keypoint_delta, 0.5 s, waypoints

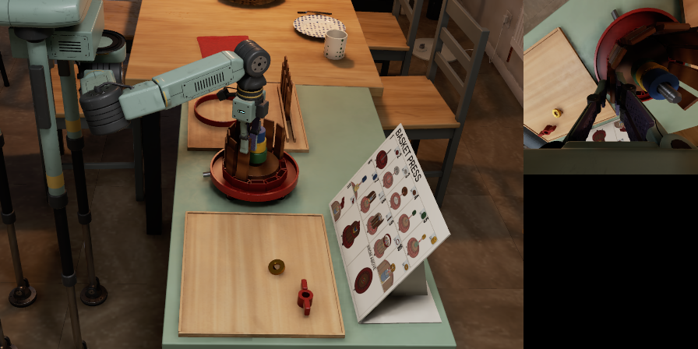R 29 1014 1512, 0 100 0, 42 0 91, 11. Base. Camera 1187, 4 59 81, 100 -7 0

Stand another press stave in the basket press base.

R500503501506501509497501489
